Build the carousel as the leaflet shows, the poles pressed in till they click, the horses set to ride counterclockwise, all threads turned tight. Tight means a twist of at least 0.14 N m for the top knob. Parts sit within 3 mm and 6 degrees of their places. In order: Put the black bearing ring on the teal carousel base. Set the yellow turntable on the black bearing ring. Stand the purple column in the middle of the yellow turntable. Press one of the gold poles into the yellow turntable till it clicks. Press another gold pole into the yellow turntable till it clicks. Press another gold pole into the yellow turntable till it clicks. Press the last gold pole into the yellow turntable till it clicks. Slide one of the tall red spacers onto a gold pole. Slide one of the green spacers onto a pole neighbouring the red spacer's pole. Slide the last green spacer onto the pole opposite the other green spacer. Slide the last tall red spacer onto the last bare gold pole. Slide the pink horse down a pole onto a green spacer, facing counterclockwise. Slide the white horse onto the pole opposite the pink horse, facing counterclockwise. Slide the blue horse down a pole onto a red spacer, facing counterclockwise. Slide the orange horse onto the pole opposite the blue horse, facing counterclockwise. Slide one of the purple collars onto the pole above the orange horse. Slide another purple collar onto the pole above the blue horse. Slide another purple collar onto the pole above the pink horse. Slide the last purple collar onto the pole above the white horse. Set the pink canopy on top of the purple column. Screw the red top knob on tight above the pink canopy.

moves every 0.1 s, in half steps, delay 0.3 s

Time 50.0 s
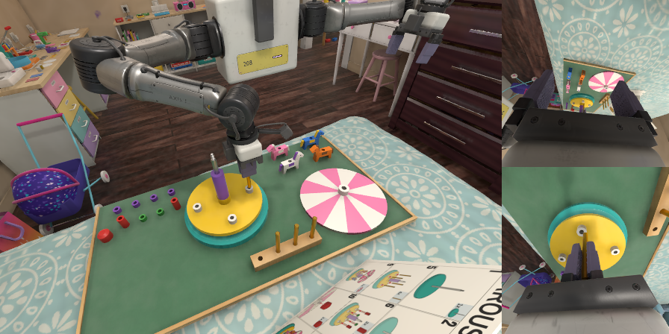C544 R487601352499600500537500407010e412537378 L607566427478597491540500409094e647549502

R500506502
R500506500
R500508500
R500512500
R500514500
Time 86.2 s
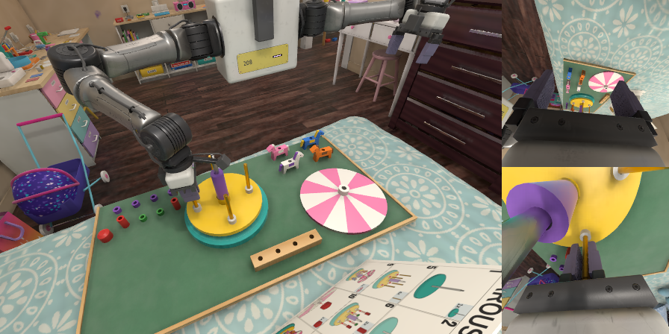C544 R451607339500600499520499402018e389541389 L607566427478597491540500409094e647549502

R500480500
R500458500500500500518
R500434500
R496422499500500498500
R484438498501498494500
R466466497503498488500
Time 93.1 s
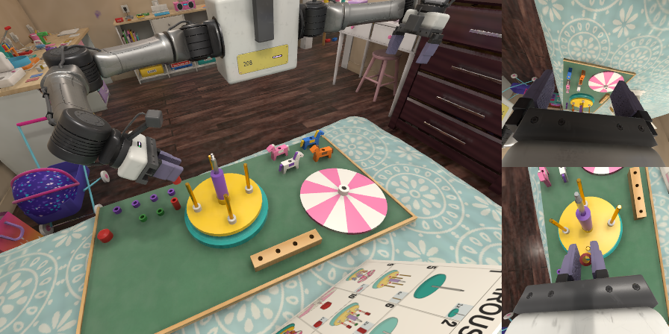C544 R449584338562574525537501407019e379543397 L607566427478597491540500409094e647549502

hold
R506502501
R514504503
R517504506
R517504506498502500500
R513506505
R507506504
R504506501
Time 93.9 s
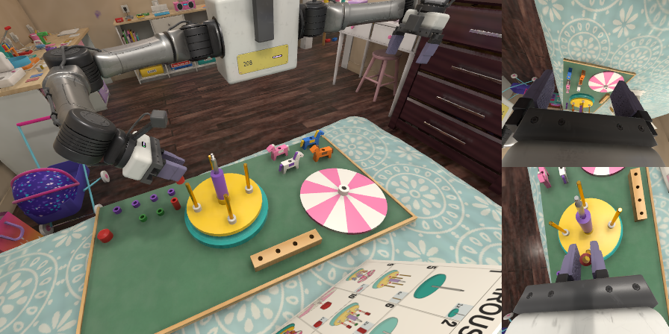C544 R452584339562574525537500407019e380543397 L608566427478597491540500409094e647549502

R504506501
R502508500
R500508500
R500508500
R500510500500500502500
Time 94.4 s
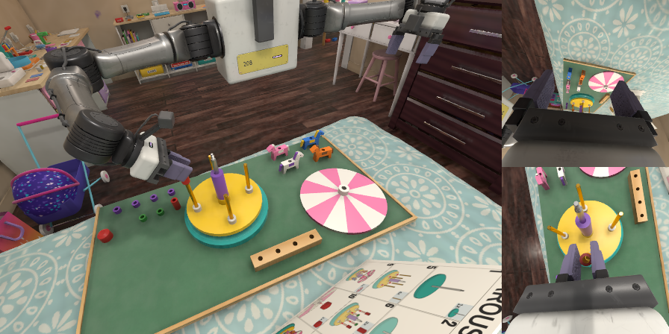C544 R454586340563574524536500407019e380544397 L607566426478597491540500409094e647549502

R500514500
R500518500
R500528500
R500540500
R500554500
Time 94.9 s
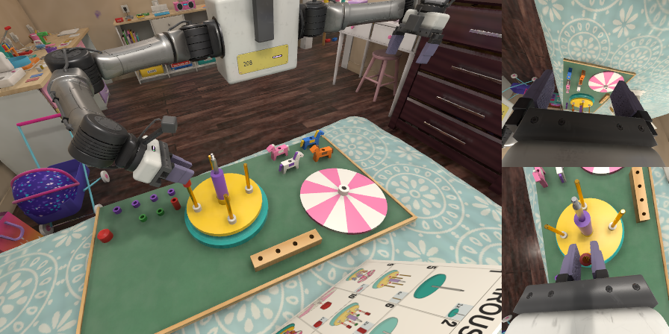C544 R454589340562575524536500407019e380545396 L607566426478597491540500409094e647549502

R500564500
R500560500
R500550500e506512493
R500536500e505506495
R498524500e503502497
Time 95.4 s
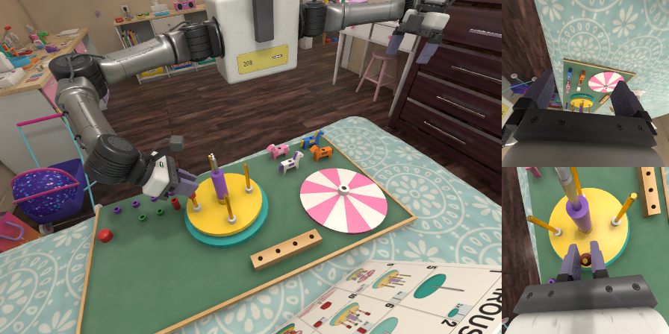C544 R454603340562575524536500407019e381550395 L607566427478597491540500409094e647549502

R498512500
R500506500
hold
hold
R500502500500500500510
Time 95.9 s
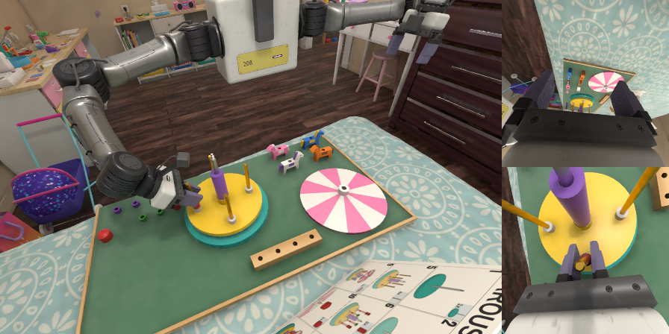C544 R454610340562575524536500407019e382551394 L607566427478597491540500409094e647549502

R500502500500500500507
hold
hold
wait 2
R500498500500500500507
R489494495
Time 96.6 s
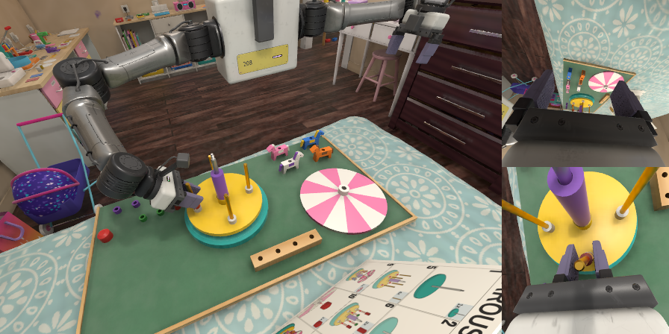C544 R454610340562575524536500407026e382551394 L607566427478597491540500409094e647549502

R474486489
R448482485500498500500
R428484482500496500500
R414500488500492500500
R409518499500490500500
R408530505500490500500
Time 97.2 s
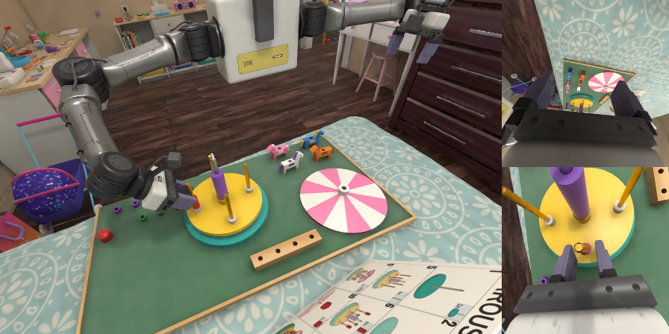C544 R446607338562575525537500407033e380550396 L608566426478597490540500409094e647549502

R407532507500488500503
R407532507502488500500e494508507
R410532506502488500500e500508502
R425530503500490500500e502512500
R441528504500492500500e505512495
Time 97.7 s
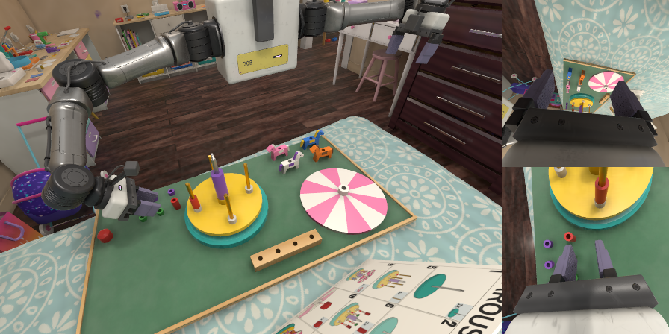C544 R421613338560574531546500411033e376554400 L607566427478597491540500409094e647549502

R462524503e507504496
R479520501e505508497
R490514499e502508499
R496508501e502500499
R500504500e502496500
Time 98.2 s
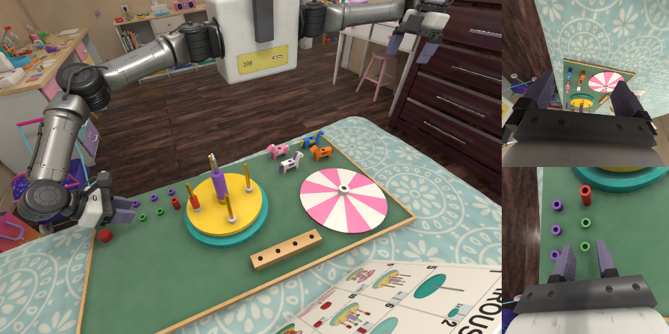C544 R404620339558574535552500414036e378556399 L607566427478597490540500409094e647549502

R500504500e500502500
hold
hold
hold
hold
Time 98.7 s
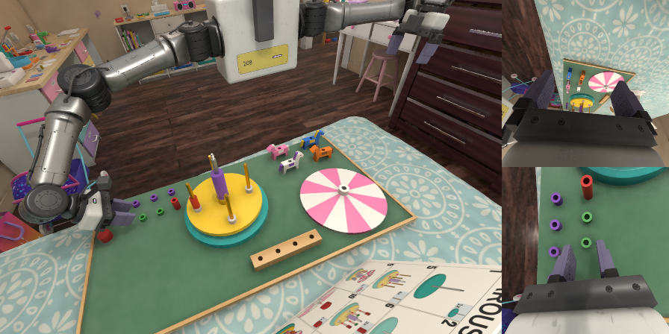C544 R404622339557574535552500414036e378557398 L607566427478597491540500409094e647549502

hold
R511512507
R520522511
R525526517500498500500
R525526515500498500492
R518520511
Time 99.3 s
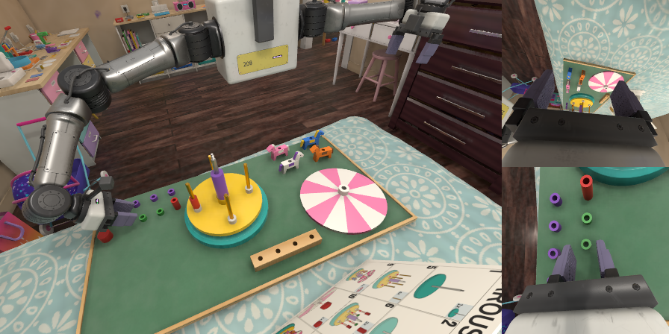C544 R406624340557574535552500414036e378557399 L607566426478597491540500409094e647549502

R511512507
hold
hold
R500500500500500500481
hold
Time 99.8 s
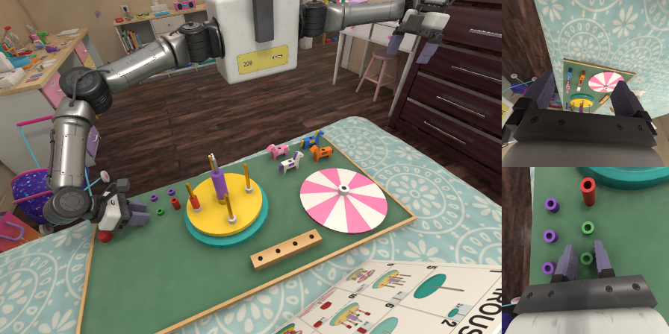C544 R410629343557574535553500415028e377558399 L607566427478597491540500409094e647549502

hold
hold
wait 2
R505482497
R510462492
R527456474
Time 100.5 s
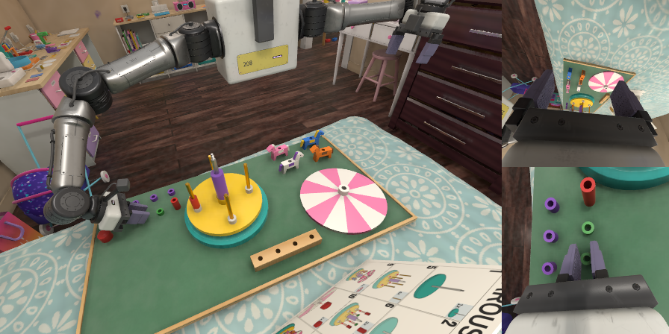C544 R410629343557574535553500415019e377558399 L607566427478597491540500409094e647549502

R548456457
R566454443
R574454438e558484451
R578450444
R581448451
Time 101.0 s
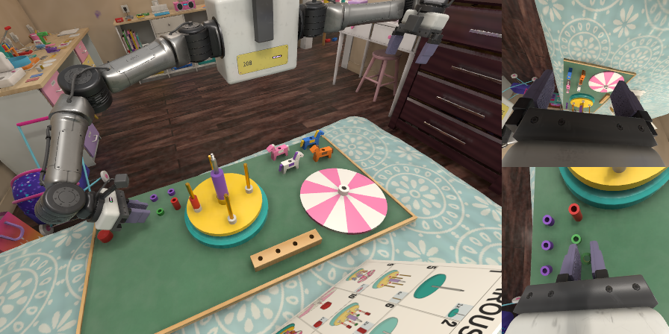C544 R417619336557574535553500415019e380556397 L607566427478597491540500409094e647549502

R584450464
R589448475
R589446490
R591446501
R592446513e518464492
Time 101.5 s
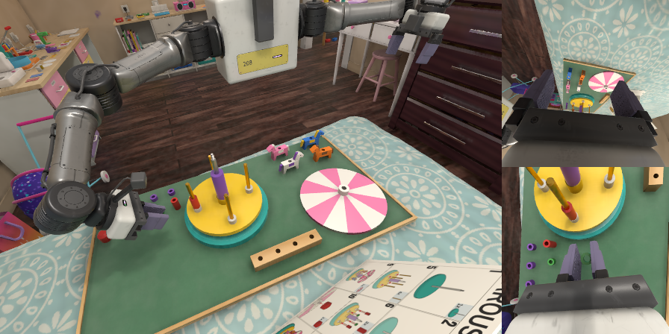C544 R442604322557574536553500415019e397551383 L607566426478597491540500409094e647549502

R590448519500502500500
R579454520
R567462519
R548478514
R531494508
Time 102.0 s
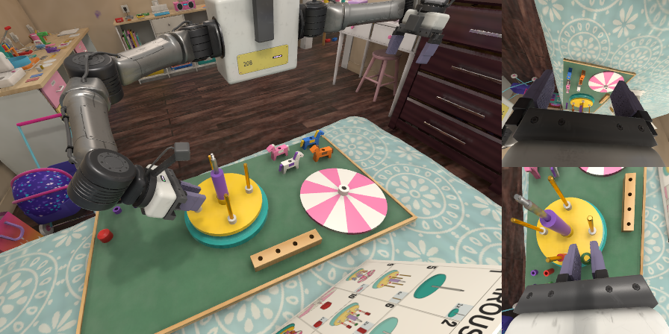C544 R464591325557575535552500415019e401545381 L607566427478597491540500409094e647549502

R515504504
R506506501
hold
hold
hold
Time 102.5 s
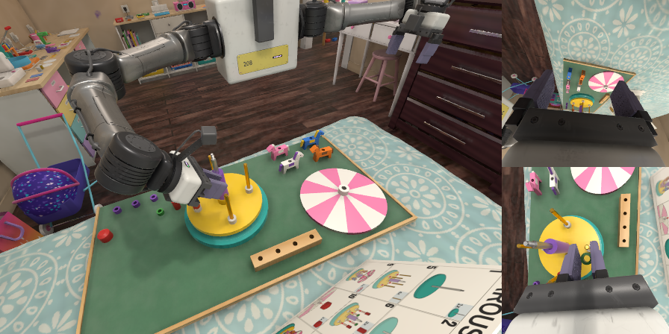C544 R474588328557574535552500415019e404543380 L608566427478597491540500409094e647549502

R500502500
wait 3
R505500503
R511502507
R515504508
R516504510
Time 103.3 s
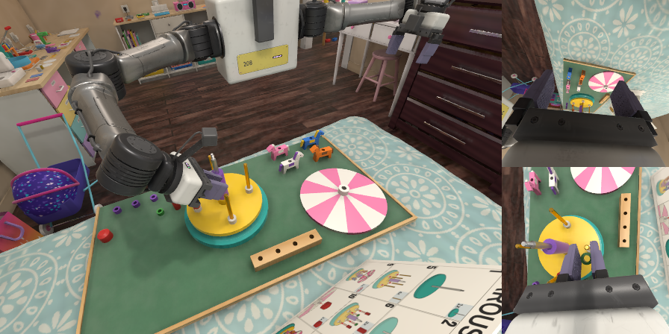C544 R474588328557574535552500415019e404543380 L607566427478597491540500409094e647549502

R512504509
R509506504
R504506501
R502506500
R500506502
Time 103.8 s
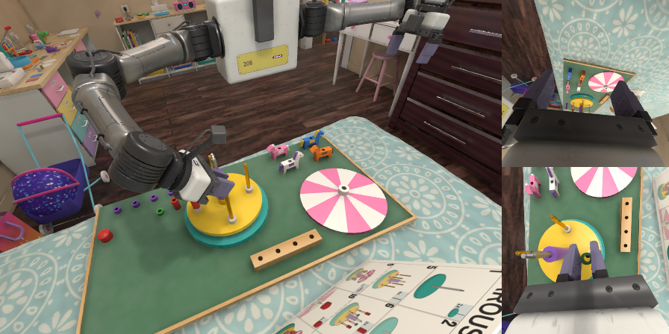C544 R477589330557574535552500415019e404543380 L608566427478597491540500409094e647549502

R500508502
R500510500
R500512500
R502512500
R500516500
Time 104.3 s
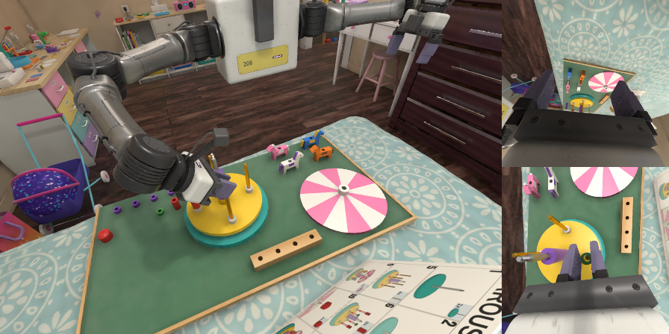C544 R478591330557574535552500415019e405544380 L607566427478597491540500409094e647549502

R500528500e505504497
R500540500
R500554500
R500566500
R500562500
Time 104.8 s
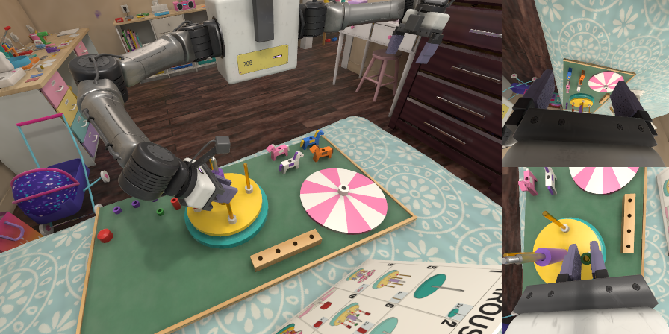C544 R478597330557574535552500415019e405546379 L607566426478597491540500409094e647549502

R500550500498500500500
R500536498
R500524500
R500512500
R500506500
